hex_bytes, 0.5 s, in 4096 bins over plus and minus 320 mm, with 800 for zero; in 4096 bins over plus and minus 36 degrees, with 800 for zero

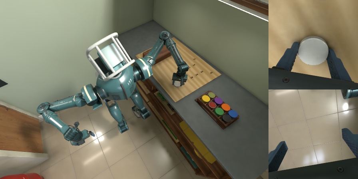R -444 914 139, -1 100 0, 86 1 51, 110. L 293 924 588, 0 100 -1, -96 0 26, 56. Base. Camera 947, -8 86 51, 100 10 0

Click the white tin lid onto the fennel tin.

80080080080080080000080E7C86928008008009EA800800800
